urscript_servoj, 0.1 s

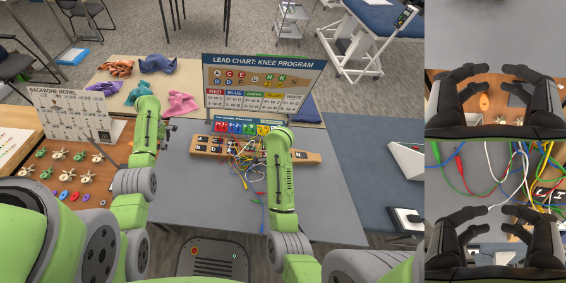R joints -5 -17 46 86 40 -144 47, 460 -233 862, 9 -26 -96, 99 15 5, 20, tips 18 -18 130, 18 17 131, -18 17 131, -18 -18 130. L joints 13 2 64 33 42 -122 33, 552 301 845, 0 -1 -100, -100 -6 0, 19, tips 18 17 130, 18 -18 131, -18 -18 131, -18 18 131. Torso joints 707. Base. Camera 105 9 1543, 57 6 -82, 11 -99 0
servoj([-0.0866, -0.2906, 0.8070, 1.5057, 0.7014, -2.5147, 0.8261]) # right
rq_move(215) # right
set_thumb([0.018, -0.018, 0.130]) # right
set_index([0.018, 0.017, 0.131]) # right
set_middle([-0.018, 0.017, 0.131]) # right
set_ring([-0.018, -0.018, 0.130]) # right
servoj([0.2200, 0.0338, 1.1159, 0.5678, 0.7376, -2.1258, 0.5725]) # left
rq_move(217) # left
set_thumb([0.018, 0.017, 0.130]) # left
set_index([0.018, -0.018, 0.131]) # left
set_middle([-0.018, -0.018, 0.131]) # left
set_ring([-0.018, 0.018, 0.131]) # left
set_torso([0.707])
set_base([0.000, 0.000, 0.0000])

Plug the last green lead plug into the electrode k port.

servoj([0.0197, -0.2941, 0.8669, 1.4069, 0.7873, -2.4935, 1.0503]) # right
rq_move(214) # right
set_index([0.018, 0.018, 0.131]) # right
set_thumb([0.018, 0.018, 0.131]) # left
set_base([0.000, 0.000, -0.0005])
